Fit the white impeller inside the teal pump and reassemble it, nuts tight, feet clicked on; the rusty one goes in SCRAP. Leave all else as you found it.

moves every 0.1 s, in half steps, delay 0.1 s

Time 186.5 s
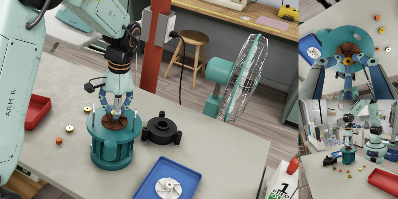C535 R492639423500600500475500597020t500482646i516510647m484509647e459528358

R501500498501380498500
R501498498498380499500
R501498498498380499500
R501500498501380498500
R501498498501380498500
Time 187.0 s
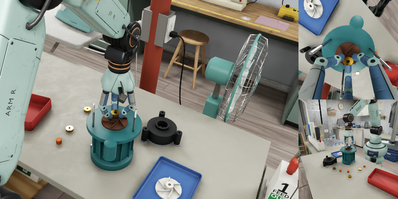C535 R492639423500600500402500520020t500481646i516509647m485509647e459528358

R500498500499380497500
R500500500498380499500
R501498498500388500500i489490493m511493494
R502498501500430500500
hold
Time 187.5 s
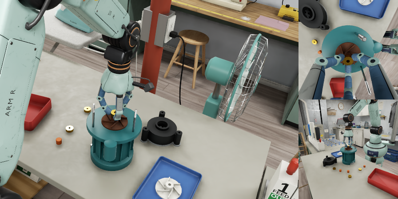C535 R492639422500600500434500425020t500481646i516509647m485509647e459528358

hold
hold
R502500501502514501500t500505498i495495497m506496498
R502500501502532501500t500499500i499500500m501500500
R500498500500568500500t500498500i502501500m498501500
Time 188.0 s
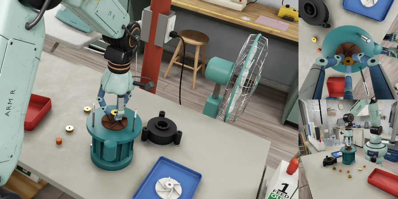C535 R492639422500600500432500427021t500481646i517509647m484510647e459528358

R500500500500602500500t500496500i503502500m497501499
R500500500500618500500m497500499
R500500500500618500500
R500500500502616501500m498501500
R500500500501618503500
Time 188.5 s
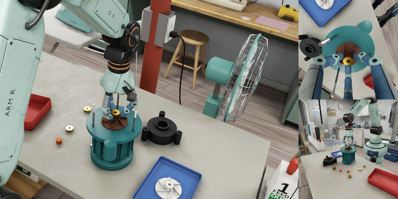C535 R492638422500600500400500503029t500477647i520511647m481511646e459527358

R500500500499620502500
R500500500499618502500
R500500500500618500500
R500500500500620500500
R500500500502618501500
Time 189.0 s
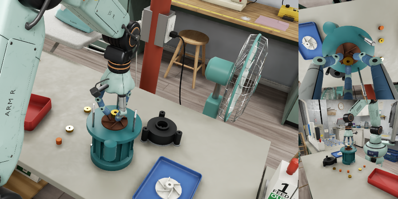C535 R492638422500600500468500595030t500477646i520511647m480511646e459527358

R500500500502620501500
R500500500499618502500
R500500500499618502500
R500500500502620501500
R500500500502620501500
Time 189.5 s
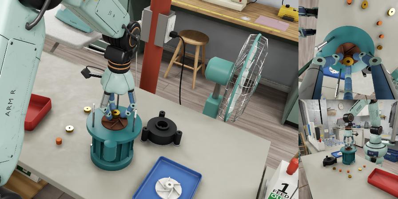C535 R492638423500600500571500571030t500477646i520511647m480511646e459528358

R500500500500618500500
R500500500499620502500
R500500500502620501500
R500500500502618501500
R500500500500618500500
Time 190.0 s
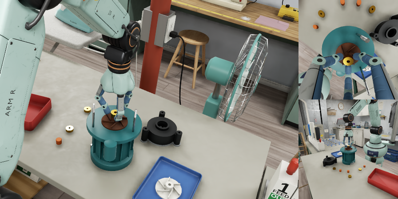C535 R492638423500600500595500468030t500477646i520511647m480512646e459527358

R500500500499618502500
R500500500499618502500
R500500500500620500500
R500500500500620500500
R500500500502610501500
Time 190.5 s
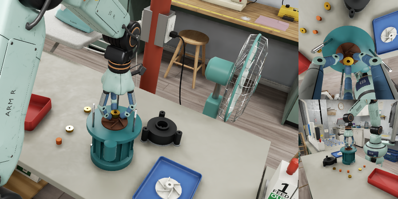C535 R492638423500600500514500401030t500477646i520511647m480512646e459528358

R500500500500570500500
R500500500500526500500
R500500500
hold
R500500500500498500500t500505500i495497500m504498500
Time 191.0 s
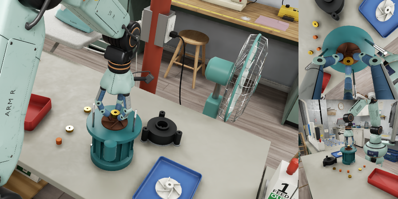C535 R492638423500600500472500404030t500477646i520511647m480512646e459527358

R500500500500496500500
R500500500500494500500t500505500i495497500m504498500
R500500500500492500500t500499500i499500499m504497500
R500500500500482500500t500503498i495497497m504498498
R500500500500442500500t500507497i490494495m508496496
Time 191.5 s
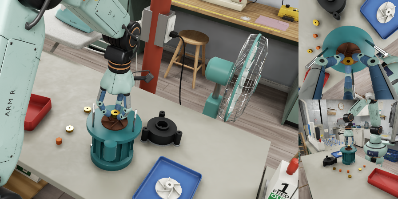C535 R492638423500600500476500403023t500480647i517510648m483510647e459527358

R500500500501402498500t500508497i490493495m509496495
R500500500499384497500i490493495
R500500500498380499500t500508497i489492494m511496495
R500500500500382500500t500509496i488491493m512496494
R500500500500380500500i487490493
